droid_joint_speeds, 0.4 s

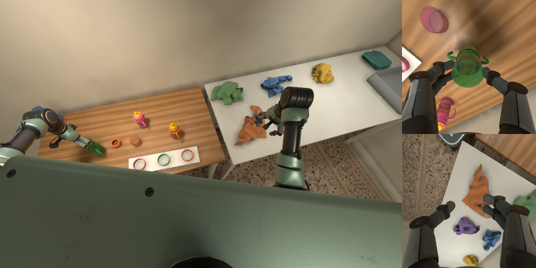R joints 10 3 106 4 -112 -49, 467 -246 248, 7 2 -100, 64 77 6, 51, tips 0 -35 145, 12 33 146, -12 34 146. L joints -10 57 67 63 -68 -135, 333 631 143, 1 -1 -100, 40 92 0, 46, tips 0 31 144, 12 -32 146, -12 -32 146. Torso joints 930. Base. Camera 111 6 874, 42 5 -91, 12 -99 0

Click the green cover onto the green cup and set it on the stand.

[-0.01, 0.02, 0.01, 0.02, 0.00, 0.01, 0.59, 0.000, 0.000, 0.000, 0.000, 0.000, 0.000, 0.000, 0.000, 0.000, -0.11, 0.10, 0.18, 0.08, -0.03, 0.15, 0.75, 0.000, 0.010, 0.008, 0.000, -0.011, 0.006, 0.000, -0.010, 0.006, 0.001, 0.000, 0.000, 0.000]
